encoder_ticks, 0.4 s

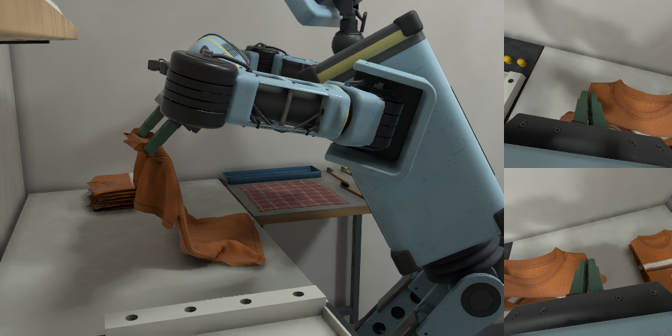R joints 130 17 -91 99 -117 64 -119, 589 50 1042, 61 35 -71, 49 -87 0, 4. L joints 135 49 -91 135 63 -107 107, 481 249 1048, 63 33 -71, 47 -88 1, 4. Torso joints 385. Base. Camera 45 1225 1251, 23 -95 -23, -97 -23 -1
3530,2246,1010,3175,722,2781,693,4,3581,2607,1017,3583,2764,830,3269,4,385,0,0,2048

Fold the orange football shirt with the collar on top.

3537,2271,1012,3245,710,2807,736,0,3583,2593,1033,3628,2797,790,3320,0,385,23,7,2048
